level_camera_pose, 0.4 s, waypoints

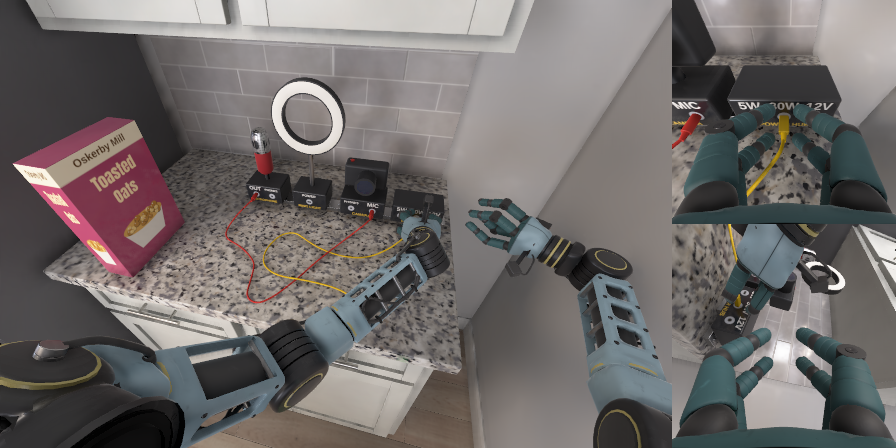R 312 413 468, -69 2 72, -22 -96 -18, 25, tips 19 -21 131, 19 20 131, -19 21 131, -19 -21 131. L 210 498 545, 19 42 89, 98 2 -22, 18, tips 18 17 131, 19 -17 131, -19 -18 131, -19 18 131. Base. Camera 554, 0 68 73, 100 0 0
R578603367431502572478404482025t500500500i500500500m500500500r500500500 L553625386519542589598502478018t500500500i500500500m500500500r500500500 B500500500

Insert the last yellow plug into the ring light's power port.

L548610366519542589598502478018r500499500
